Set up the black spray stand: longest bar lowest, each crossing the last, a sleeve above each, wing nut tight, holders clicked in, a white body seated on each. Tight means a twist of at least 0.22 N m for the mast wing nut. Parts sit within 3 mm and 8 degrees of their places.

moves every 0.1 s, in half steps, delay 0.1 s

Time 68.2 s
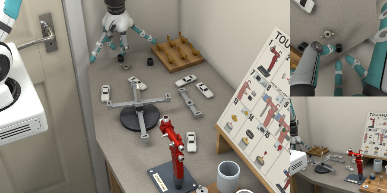C541 R468744595500600499460501592035t500474647i612463629m515521646r485520646l387463629e431608534

hold
hold
hold
R498506496
R496516494
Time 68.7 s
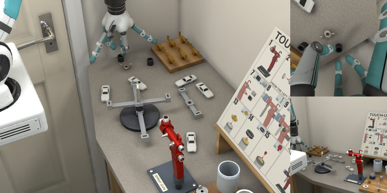C541 R468745595500600500460500592035t500474647i612463629m515521646r485520646l387463629e431608534

R498526494
R498530496
R498526498
R500518498
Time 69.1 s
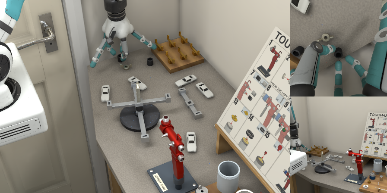C541 R468751594500600500460500592035t500474647i612463629m515521646r485520646l387463629e432612537

hold
hold
hold
R498498498
Rt500502500m499499500
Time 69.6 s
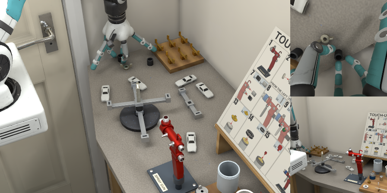C541 R468752594500600500460500592035t500474647i612463629m515521646r485520646l387463629e433612537

Rt500505500m497496500r503497500
hold
Rt500505500m497496500
Rt500505500m497496500r502496500
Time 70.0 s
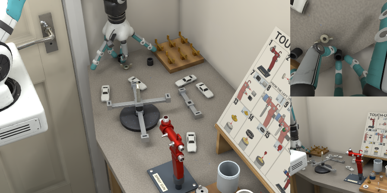C541 R468752594500600500460500592026t500480647i612463629m513517647r487518646l387463629e433612537

Rt500505500m497496500r502497500
Rt500505500m497496500r502496500
Rr503496500
Rt500500499m500500499
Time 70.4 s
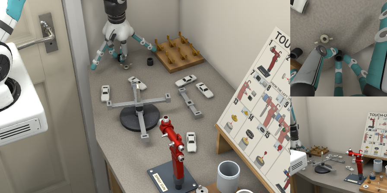C541 R468752594500600500460500592019t500484647i612463629m511515648r489515647l387463629e433612537

Rt500504498m497497498r501499499l501500501
Rt500508496i497501503m496494496r503497497l503501503
Ri494502505l507502506
R500496498i494502505r503496497l507503507
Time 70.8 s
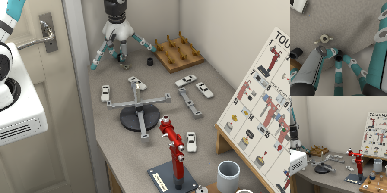C541 R468752594500600500460500592018t500485647i610464631m510514647r490515646l390464632e433612537

R500488498i494502505l506502505
R500478496i494502505l506502505
R500462494i494502504r502496498
R501446488500502500500i494502504l502501502
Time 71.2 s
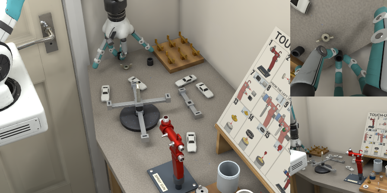C541 R468748594500600500460500592018t500485647i603466637m510514647r490514646l398467638e432610535

R506432468500504500500i494502504
R511428441500508500500i494502504
R518436419500510500500i493502504m496494497l501500500
R521448401500510500500t500507496i494502503r503495497l501500501
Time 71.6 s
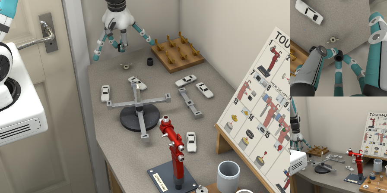C541 R470734583500600500465500594018t500485647i595469642m510514647r490514646l400467640e429598524

R522458393500512500500t500508496i495502503m496493497l503501502
R524464391500512500500t500509495i496502502m495492496r504494497l504501503
R524466391498512500500l502501501
R524464391498514500500
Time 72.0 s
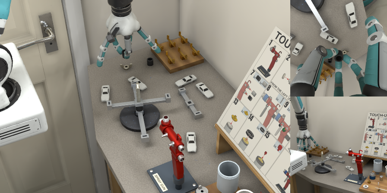C541 R476725559500600501474499597017t500485646i590471645m510514647r490514646l402468641e426589508

R524464389498514500500l498500499
R522466389498512500500
R522466393498510500500
R522468399498508500500
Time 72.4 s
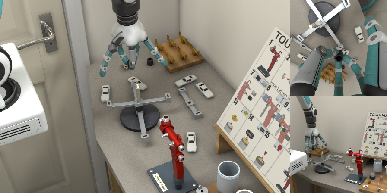C541 R481718536500600501483499599017t500485646i589471645m510514647r490514646l402469641e421583495

R519474413498506500500
R514480431498504500500
R510490457
R505500478498502500500
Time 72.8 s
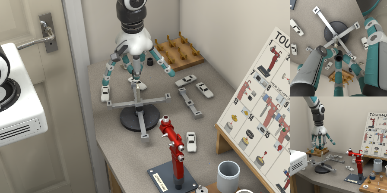C541 R484714521500600500486500599017t500485646i589471645m510514647r490514646l401468641e418581488

hold
hold
R500498498
hold
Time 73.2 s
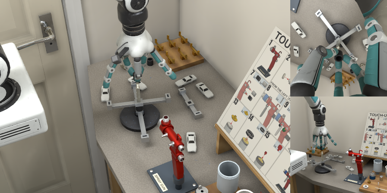C541 R484714520500600500487500599017t500485646i589471645m510514647r490514646l401468641e419581488

hold
R500506496504500504500
R500514494506500508500
R502522494
R500526496500500502500
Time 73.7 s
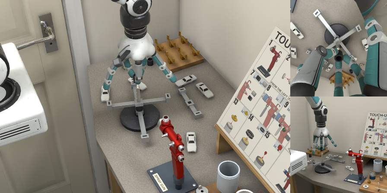C541 R485717519496600502487497599017t500485646i589471645m510514647r490514646l401468641e422582489

R498528496
R498530496
R498534498
R498540498
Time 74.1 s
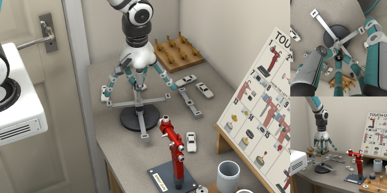C541 R485725519496600502487498599017t500485646i589471645m510514647r490514646l401468641e427584491

R500542498
R500540498
R498532498
R498522498
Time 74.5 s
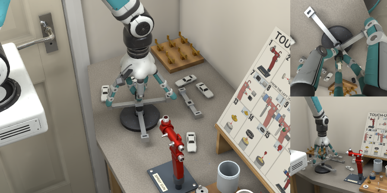C541 R485733520496600502487498599017t500485646i589471645m510514647r490514646l401468641e434588494

hold
hold
hold
hold
Rt500504498m498496498r502497498
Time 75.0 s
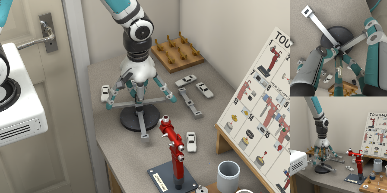C541 R485735520496600502487498599017t500485646i589471645m510514647r490514646l401468641e434588494

Rt500499500m500499500r500499500l499500500
Rm500501500r500501500
Rm500501500r499501500
Rt500500499m501501500r499501500
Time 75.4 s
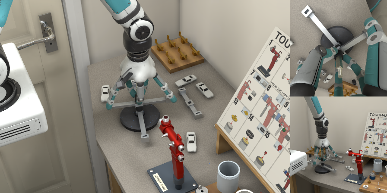C541 R485735520496600502487498599020t500483647i589471645m511515648r489515647l401469641e434588494

Rt500499500m501501500r499501500l501500501
Rt500495500i502499499m503504500r497504500l500500501
Rt500493500i512496493m503504499r496505500l493497495
Ri513496492r497504500l494497495
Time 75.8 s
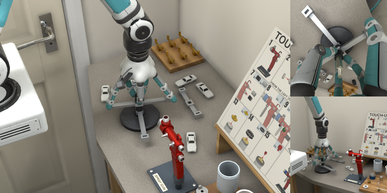C541 R485735520496600502487498599028t500479647i592470643m513518647r487518646l400468640e434588494

Ri513496492r499501500l489496491
Ri511496493
Ri508497494
Ri507497494l496499496
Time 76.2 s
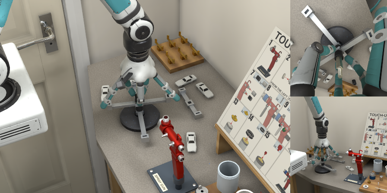C541 R485735520496600502487498599032t500476646i608465634m514520647r485520646l390464632e434588494

Rl497499497
R498494496
R498484496i502500498l496499496
R500466498i501500499
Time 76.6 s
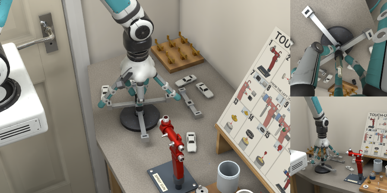C541 R484733519496600502487498599032t500476646i612463630m514520647r486520646l390464631e433587494

R500446498
R498426498
R498406498
R516414503
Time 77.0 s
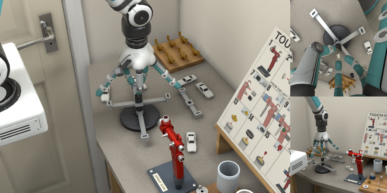C541 R484718519496600502487497599032t500476646i613463629m514520647r486519646l389464631e422582489

R547446513
R577484524500512502500
R598510529498532500500
R604524532496556500500
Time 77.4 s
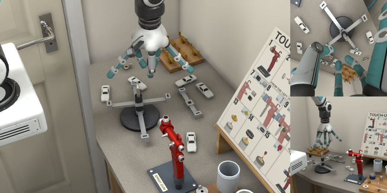C541 R500712524496600502499498600032t500476646i613463629m514520647r486519646l389464631e429585492

R602530532496576498500
R590542527498590496500
R573560522498596496500
R553576515498592496500
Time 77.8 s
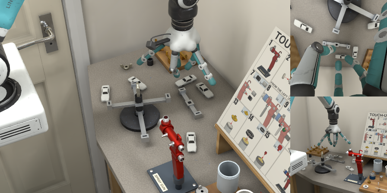C541 R520722531497600501559501581032t500476646i613463629m514520647r486519646l389464631e447597499

R531588508498584496500
R512584501500568496500
R502572498500550496500
R498554498500532496500
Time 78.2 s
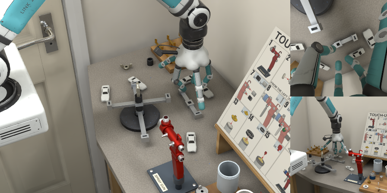C541 R524740532499600500591501540032t500476646i613463629m514520647r486519646l389464631e457607503

R498536498500516498500
R498518498
hold
hold
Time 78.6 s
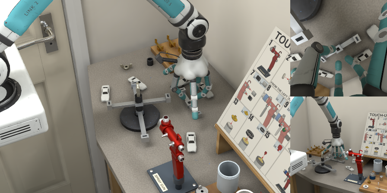C541 R524745532500600500594500534032t500476646i613463629m514520647r486519646l389464631e459610504

R498498498
hold
R498504498
R498512498500502500500
R500522498
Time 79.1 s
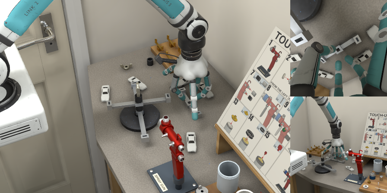C541 R524747532500600500594500533032t500476646i613463629m514520647r486519646l389464631e459610504

R500530498
R500530498
R498522498
R498514498
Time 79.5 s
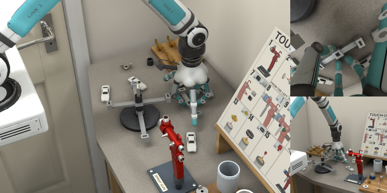C541 R524753532500600500594500533032t500476646i613463629m514520647r486519646l389464631e462614505

hold
hold
Rt500501500m500499500r501499500l498499498
Rt500504500m498497500r503497500
hold
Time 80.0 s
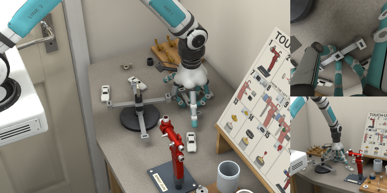C541 R524754532500600500594500533030t500477646i613463629m514519646r486518646l389464631e462615506

Rt500504500m497497500r503497500
Rt500504500m497497500r503497500
Rt500502500m498497500r502496500
Rt500501500m501500500r500499500
Rt500504497i499500501m498497498r502497498l499500499
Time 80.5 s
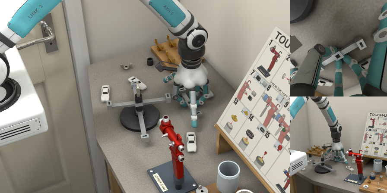C541 R524753532500600500594500533023t500480647i613463629m511516647r489515647l389464631e462615506

Rt500509495i494502505m496495496r504495496l502501502
Rt500511494m494492495r505492495l505502505
Ri494502505m495493496l507502506
Ri494502505l507502506
Ri494502505m497493497l506501504
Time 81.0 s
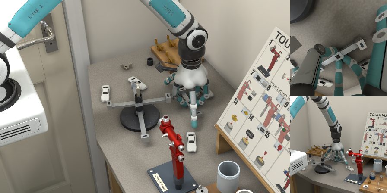C541 R524754532500600500594500533020t500482646i606465635m510515645r490515646l394466636e462615506

Ri494502504l504501503
Ri494502504l504501502
R498498498i494502504l504501502
R498490498i493502504
